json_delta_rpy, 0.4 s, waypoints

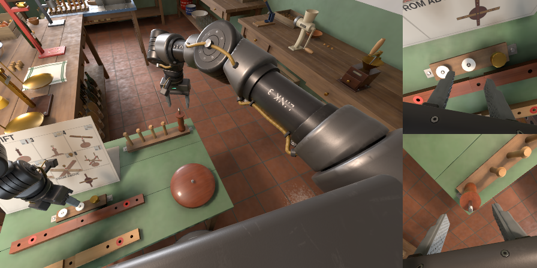R 674 -77 197, 0 -1 -100, 37 93 -1, 70. L 404 384 96, 0 0 -100, -41 -91 0, 48. Base. Camera 122 -20 703, 58 -17 -80, -28 -96 0

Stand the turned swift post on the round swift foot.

{"right": {"position": {"x": -0.7, "y": 2.3, "z": -69.7}, "rotation": {"roll": -0.1, "pitch": -0.4, "yaw": -0.5}}, "left": {"position": {"x": -0.1, "y": 0.1, "z": 0.0}}}
